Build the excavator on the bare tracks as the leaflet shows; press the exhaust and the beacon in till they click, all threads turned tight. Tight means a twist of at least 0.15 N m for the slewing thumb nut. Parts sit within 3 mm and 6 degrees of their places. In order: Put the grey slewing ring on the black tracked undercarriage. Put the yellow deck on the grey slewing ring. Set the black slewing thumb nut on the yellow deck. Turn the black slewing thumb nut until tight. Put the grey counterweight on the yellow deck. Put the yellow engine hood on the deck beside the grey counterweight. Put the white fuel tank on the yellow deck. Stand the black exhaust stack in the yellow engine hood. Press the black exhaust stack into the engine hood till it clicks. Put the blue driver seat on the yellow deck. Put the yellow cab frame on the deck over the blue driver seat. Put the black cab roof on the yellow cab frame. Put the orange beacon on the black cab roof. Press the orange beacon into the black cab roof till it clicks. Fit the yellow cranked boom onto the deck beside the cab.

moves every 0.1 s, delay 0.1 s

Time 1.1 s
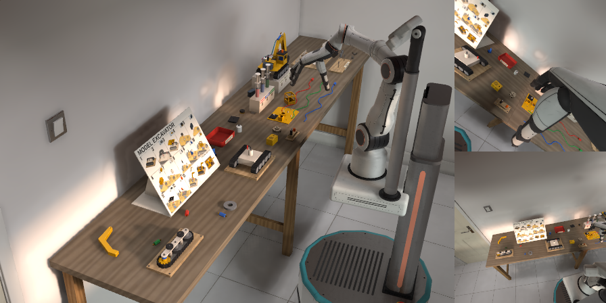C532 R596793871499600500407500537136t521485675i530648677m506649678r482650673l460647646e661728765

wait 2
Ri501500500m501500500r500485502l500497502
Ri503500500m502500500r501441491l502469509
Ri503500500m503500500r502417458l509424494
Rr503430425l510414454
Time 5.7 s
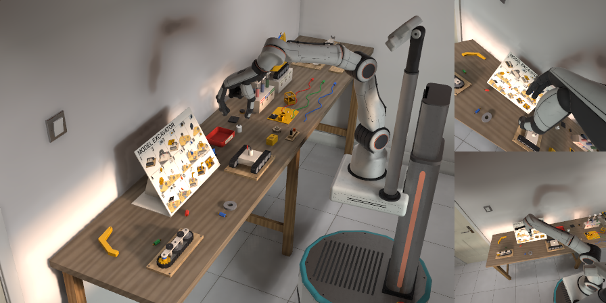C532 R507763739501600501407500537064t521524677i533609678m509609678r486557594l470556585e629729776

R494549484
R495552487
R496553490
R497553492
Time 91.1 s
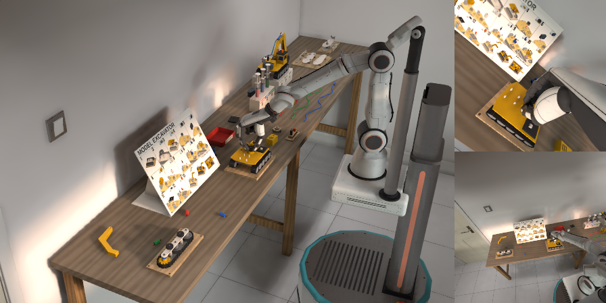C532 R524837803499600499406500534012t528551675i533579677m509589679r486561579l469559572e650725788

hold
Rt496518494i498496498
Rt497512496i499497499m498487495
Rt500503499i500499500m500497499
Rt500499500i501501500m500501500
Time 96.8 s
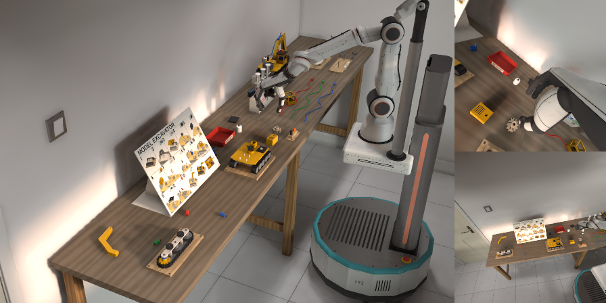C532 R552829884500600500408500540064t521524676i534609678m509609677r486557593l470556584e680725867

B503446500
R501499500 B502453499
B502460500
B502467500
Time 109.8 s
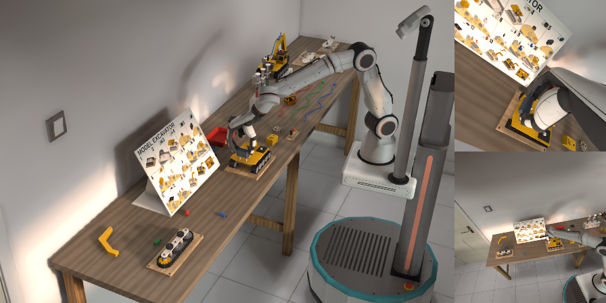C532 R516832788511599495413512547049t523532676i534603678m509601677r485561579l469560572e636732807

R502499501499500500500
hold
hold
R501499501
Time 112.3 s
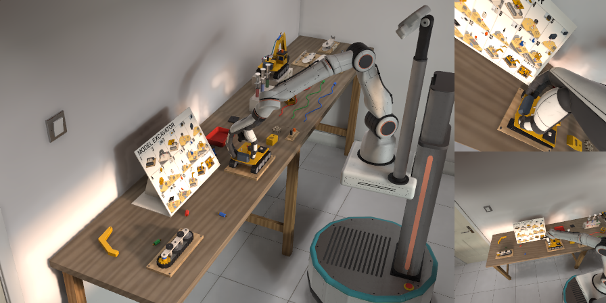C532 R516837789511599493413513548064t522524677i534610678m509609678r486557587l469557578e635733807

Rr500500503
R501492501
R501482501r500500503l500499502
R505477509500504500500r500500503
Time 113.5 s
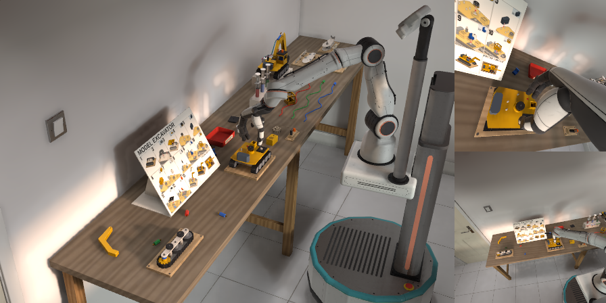C532 R527830808505600491439510579064t521524677i534609678m509609678r486557594l469555585e645729812

R514505524502519500500
R514505524502519500500
R515506524502519500500
R514505524502519500500
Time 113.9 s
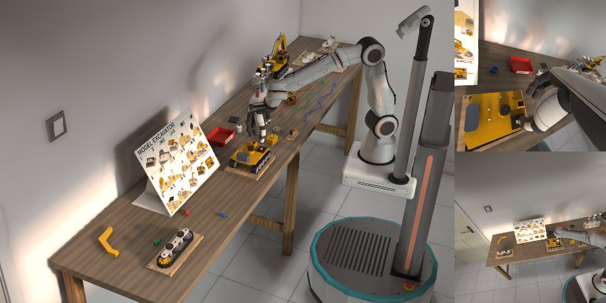C532 R533832819501600492464508593064t521524677i534609678m509609678r486557594l469555585e645729812

R514505524502519499500
R514505524502519499500
R514505523502519499500
R514505524502519499500
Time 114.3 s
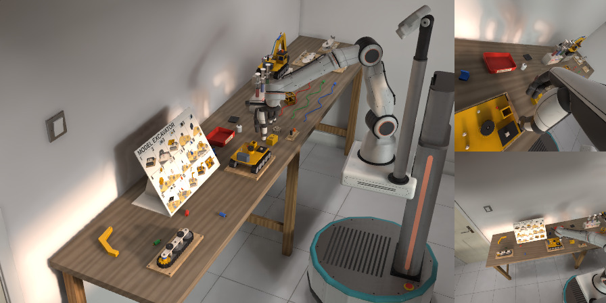C532 R539834829499600494491506599064t521524677i534609678m509609678r486557594l469555585e643729813

R515506526502519499500
R515506526502519499500
R515507526502519499500
R515510526502518499500
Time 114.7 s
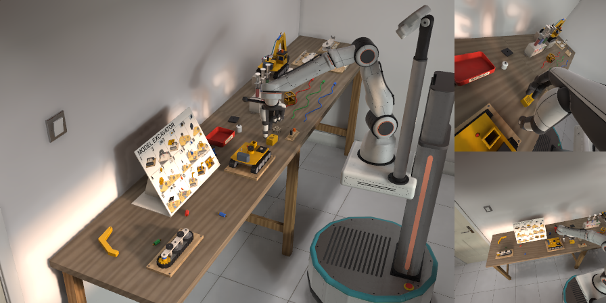C532 R545837840499600497520503598064t521524677i534609678m509609678r486557594l469555585e640730815

R516513527502518499500
R514517523501517499500
R511521518501514499500
R506517510501509499500
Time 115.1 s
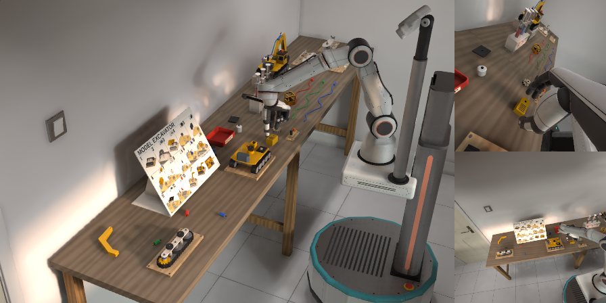C532 R551842851499600499546502589064t521524677i534609678m509609678r486557594l469555585e635732818

R503508504
hold
hold
R501500500
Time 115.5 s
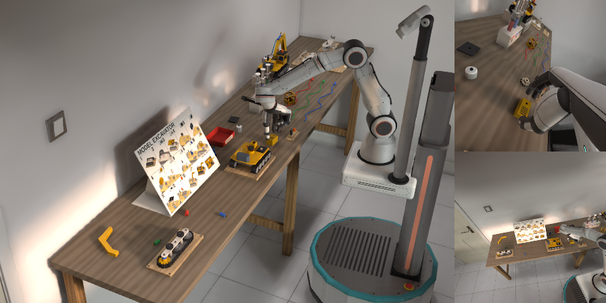C532 R552847853500600500553500585064t521524677i534609678m509609678r486557594l469555585e631734819

R501505499
R502512499500501500500
R502514499
R502513500
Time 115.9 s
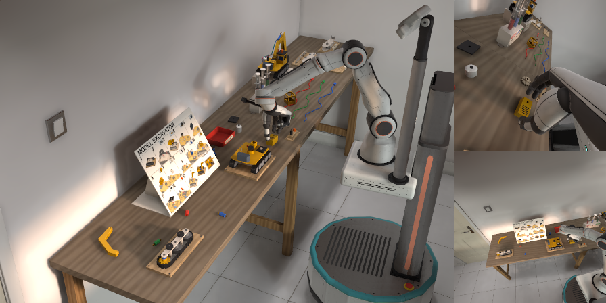C532 R553850853500600500554500584064t521524677i534609678m509609678r486557594l469555585e630735818

R501507500
R501502500
hold
hold
Rt500505500i500495500m500496500
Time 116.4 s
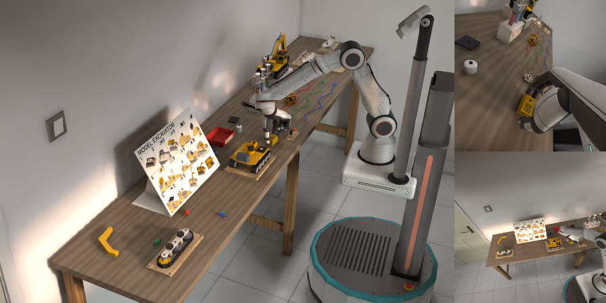C532 R553854853500600500554500584064t521524677i534609678m509609678r486557594l469555585e628735818

hold
Rt500505500i500495500m500496500
Rt500504500i500495500m500496500
Rt500504500i500495500m500496500
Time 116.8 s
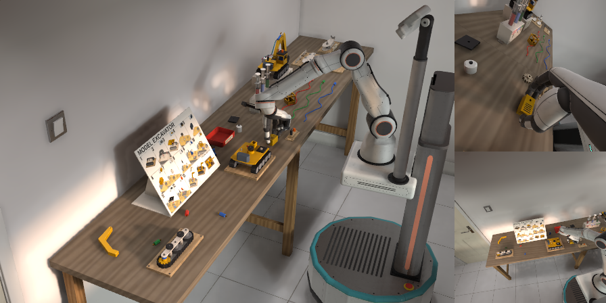C532 R553854853500600500554500584054t522529677i534604678m509605678r486557594l469555585e628735818

Rt500504500i500499500m500496500
Rt500501500i499499500m500501500
Rt500508498i499496499m500498499r500500498l501501498
Rt501515497i499492498m500494498r500500496l501501496
Rt501519496i499489498m500491498r500500496
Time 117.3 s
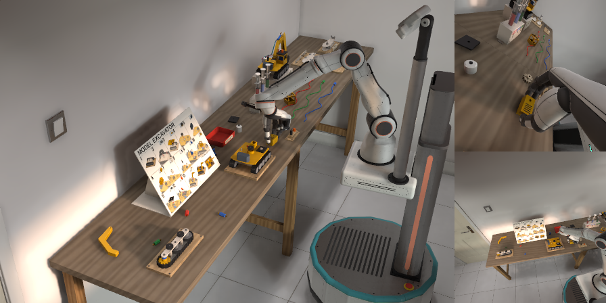C532 R553854853500600500554500584050t521531677i534602678m509603677r486557593l470556584e628735818

Rr500500496l501501496
Rm500491498r500500496l501501496
Rr500501496
Rr500501496l500501497
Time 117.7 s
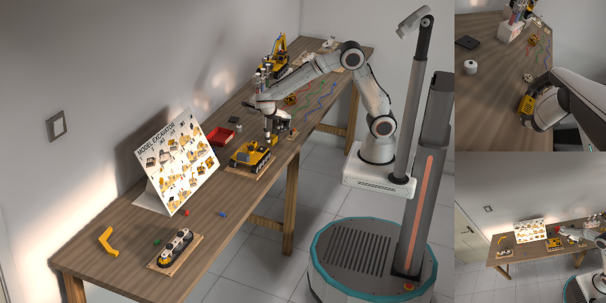C532 R553854853500600500554500584049t521531676i534601678m509602678r486557587l470557578e628735818

Rt502519496r500501496l500501497
R501493500
R501483500500499500500r500501496l500501497
R499473497500495500500
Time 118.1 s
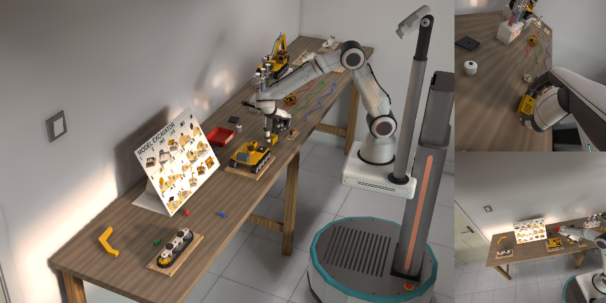C532 R553852853500600500554500584049t521531676i534601678m509602678r486558583l470558575e629735818

R497468492500488500500
R494467487500483500500r499502499l500501499
R492472483500481500500
R490478481501481500500
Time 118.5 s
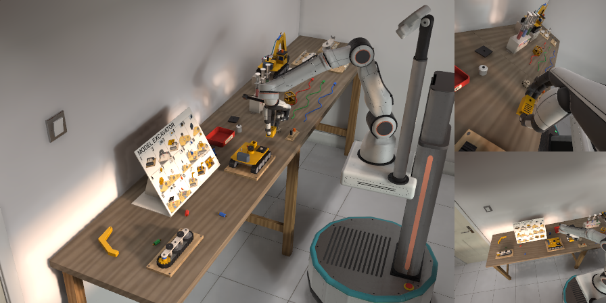C532 R550839848500600500536500593049t521531676i534601678m509602678r486559580l469559573e637731817

R489482479500482500500r500502499
R488485479500482500500
R488487479500482500500
R489489478499482500500
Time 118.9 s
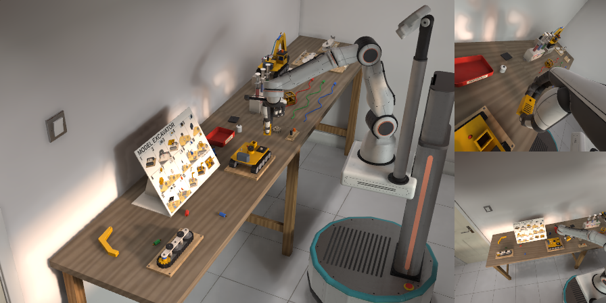C532 R545832839501600501508499600049t521531676i534601678m509602678r486561579l469560572e643729815

R489491478499482501500
R489492479499482501500
R488494479500481501500
R488494478500481501500
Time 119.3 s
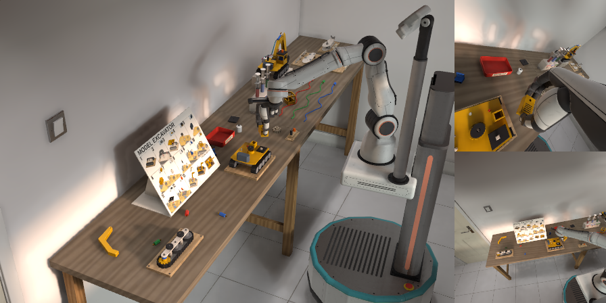C532 R540828831501600500484500599049t521531676i534601678m509602678r486561579l469560572e647728813

R489494478499482501500
R488494478499482500500
R488494478499482500500
R488494477499482501500
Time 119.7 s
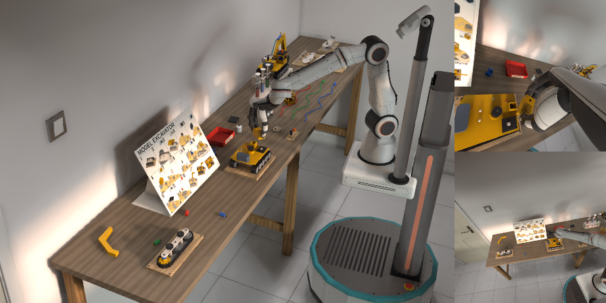C532 R534826819501600501454500589049t521531676i534601678m509602678r486561579l469560572e649728813

R488493477499481501500
R487493476499481501500
R486494475499482501500
R486497474499482501500
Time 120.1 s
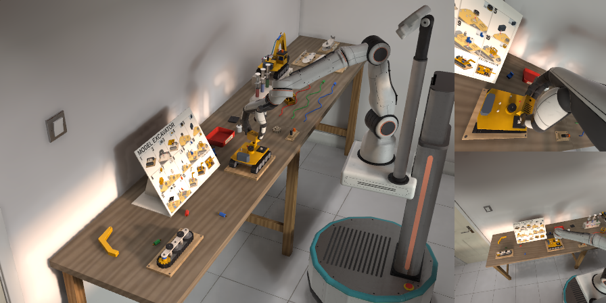C532 R529824810501600501433500574049t521531676i534601678m509602678r486561579l469560572e651727812

R485500472499482500500
R486505475499483501500
R490513482499487501500
R495514490499492501500
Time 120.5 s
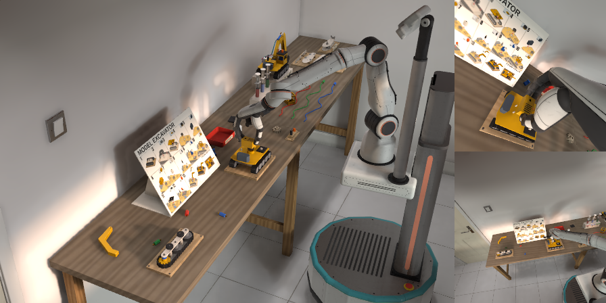C532 R521825797501600501414500552049t521531676i534601678m509602678r486561579l469560572e648728811

hold
hold
hold
R501499501499500500500
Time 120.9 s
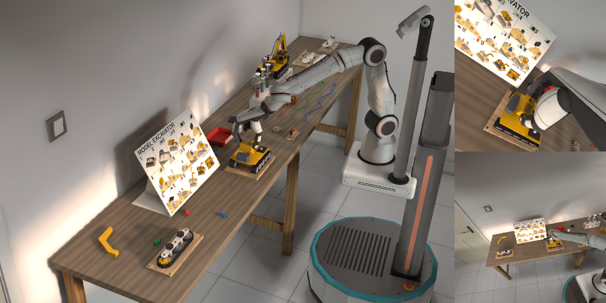C532 R520828796500600500412500548049t521531676i534601678m509602678r486561579l469560572e646728810

hold
hold
R500501502
R500502503500501500500
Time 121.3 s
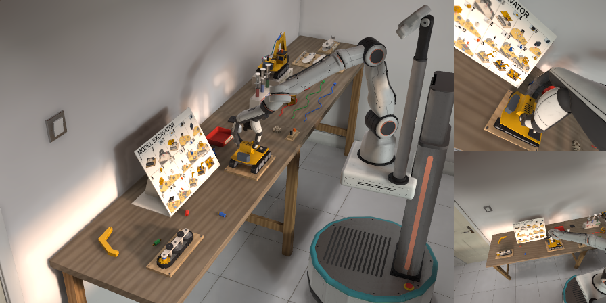C532 R520828796500600500412500547049t521531676i534601678m509602678r486561579l469560572e646728811

R501506502
R501509501
R501512501
R501513501
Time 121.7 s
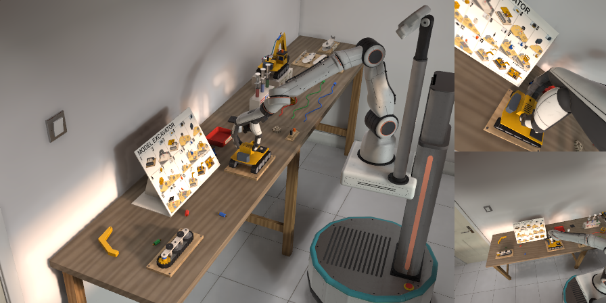C532 R520831796501600500412501548049t521531676i534601678m509602678r486561579l469560572e645729810

R502512501
R502511501
hold
R501501500
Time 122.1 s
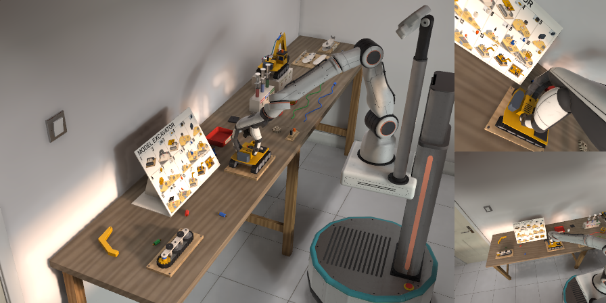C532 R520837796501600500412501548048t521531676i534601678m509601677r486561579l469560572e643729810

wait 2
Rt502514498i500493499m499494498
Rt501505499i500498499m500498499
Rt500499500i500501500m500501500
Rt500499500i500501500m500501500
Rt500498500i500502500m500502500
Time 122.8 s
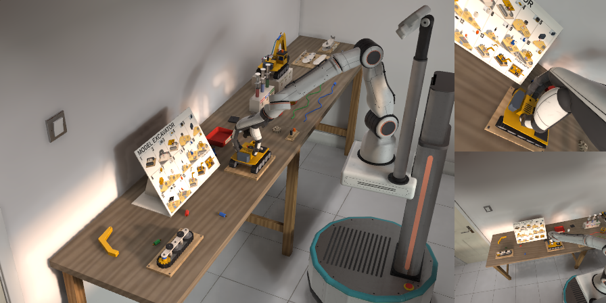C532 R520837796500600500412500548050t521530676i534602678m509602677r486561579l469560572e643730810

Rt500498500i500502500m500502500
Rt500495500i500506500m500505500r500499502l500499502
Rt500496500i500505500r500500505l500500504
Rr500498505l500498505
Rr500497509l501497508
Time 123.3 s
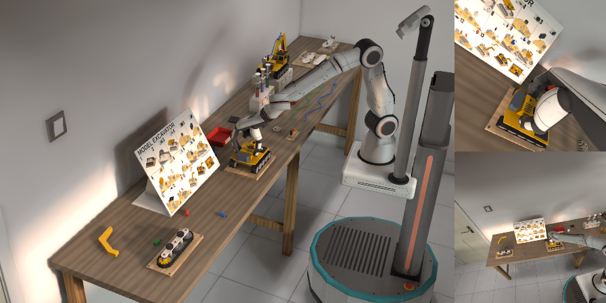C532 R520837796501600500412501548061t521525677i534608678m509608678r486560582l468559574e643730810

Rl502496505
Rr500501505l501499503
R501497501r500500503l501500502
R501489501r500500503l500500503
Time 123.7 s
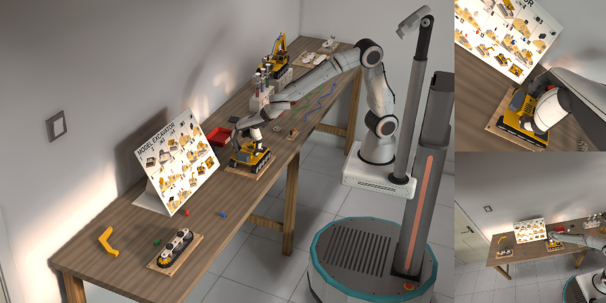C532 R520837796501600500412501548063t521525676i534609678m509608678r486558591l469556582e643730810

R500480503
R500477515500499501500r500499501
R499480530500498500500
R498489542500496500500l501500500
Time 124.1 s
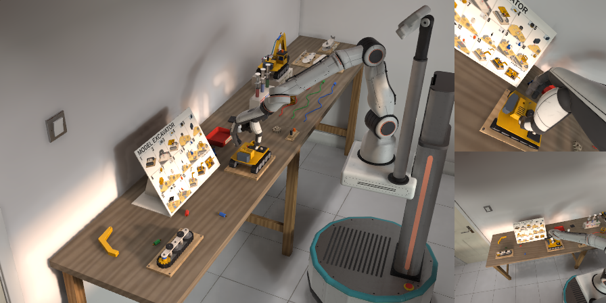C532 R520830801500600500412500547063t521524676i534609678m509608678r486557593l469555584e646729811

R497499547500495500500
R498504550500494500500
R498505550500494500500
R498506550501494501500
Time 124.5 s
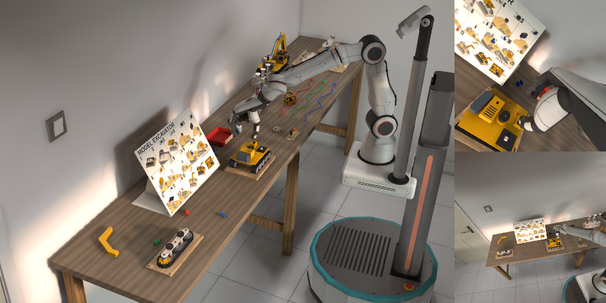C532 R518829821501600499408501540063t521524676i534609678m509608678r486557593l470556584e648728816

R498507550501493501500
R498507550501493501500
R497507550501493500500
R498507550500493500500
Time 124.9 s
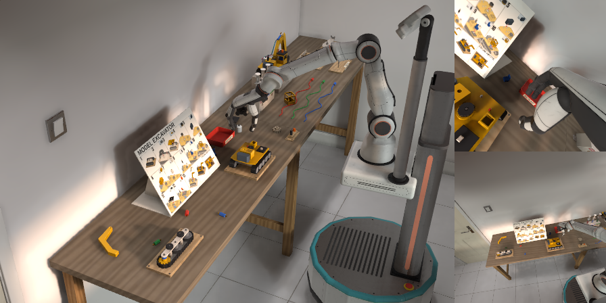C532 R517832840500600500405500531063t521524676i534609678m509608678r486557593l470556584e645729821

R498507550500493501500
R498507549501494501500
R498509550501494500500
R498512547501494500500
